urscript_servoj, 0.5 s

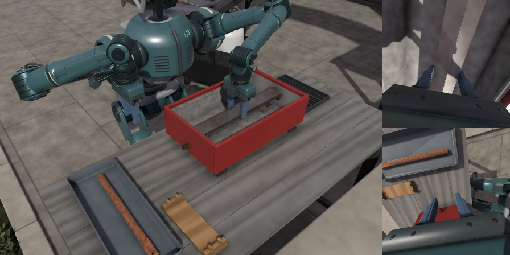R joints 123 71 -92 117 -66 111 -40, 343 -314 223, 1 1 -100, -100 1 -1, 42. L joints 117 24 -110 105 -67 76 -16, 410 62 107, -1 -1 -100, 100 1 -1, 56. Torso joints 277. Base. Camera 1074 -653 799, -62 47 -62, 62 79 -2
servoj([2.1506, 1.2438, -1.6026, 2.0409, -1.1524, 1.9300, -0.6923]) # right
rq_move(158) # right
servoj([2.0493, 0.4229, -1.9274, 1.8338, -1.1678, 1.3275, -0.2837]) # left
rq_move(126) # left
set_torso([0.277])
set_base([0.000, 0.000, 0.0000])

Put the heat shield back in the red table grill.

servoj([2.0529, 0.4194, -1.9357, 1.8396, -1.1716, 1.3214, -0.2872]) # left
rq_move(100) # left
set_base([0.000, 0.000, -0.0002])
